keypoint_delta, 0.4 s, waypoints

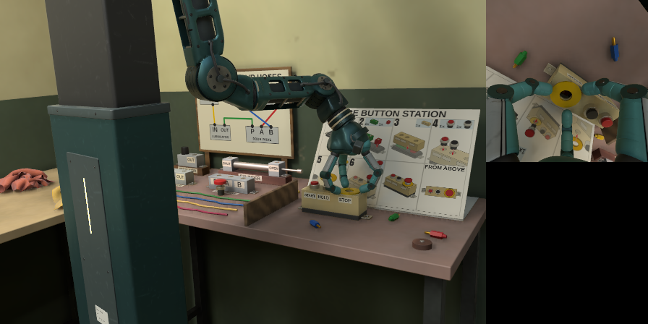R 229 307 1044, 0 100 0, -87 0 50, 51, tips 0 -34 139, 30 17 139, -29 17 139. Base. Camera 366, -1 21 98, 100 6 0

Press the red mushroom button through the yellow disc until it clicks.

R489485508505500499496500502t500500500i500500500m500500500 B500500500
